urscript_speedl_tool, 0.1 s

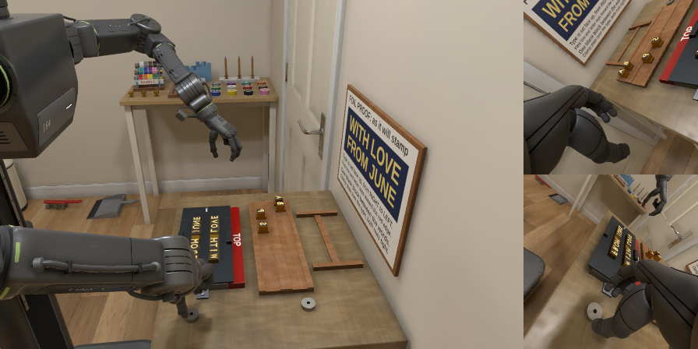R -131 509 480, 0 100 4, 8 -4 100, 40, tips 13 13 105, 20 65 105, 5 66 105, -8 33 55, -18 33 50. L -108 450 964, 0 100 0, -94 0 33, 40, tips 13 -13 105, 20 -66 106, 5 -66 105, -9 -33 55, -18 -32 50. Base. Camera 555, 0 47 88, 100 0 0

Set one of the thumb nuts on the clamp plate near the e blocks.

speedl(in_tool([-0.010, 0.002, 0.139, 0.00, 0.00, 0.00]), a=5) # right
rq_move(147) # right
set_thumb([0.003, 0.055, 0.000]) # right
set_index([-0.001, -0.049, 0.000]) # right
set_middle([0.005, -0.054, -0.001]) # right
set_ring([0.000, 0.000, 0.000]) # right
set_little([0.000, 0.000, 0.000]) # right
speedl(in_tool([0.000, 0.000, 0.000, 0.00, 0.00, 0.00]), a=5) # left
rq_move(130) # left
set_thumb([0.000, 0.000, 0.000]) # left
set_index([0.000, 0.000, 0.000]) # left
set_middle([0.000, 0.000, 0.000]) # left
set_ring([0.000, 0.000, 0.000]) # left
set_little([0.000, 0.000, 0.000]) # left
set_base([0.000, 0.000, 0.00])
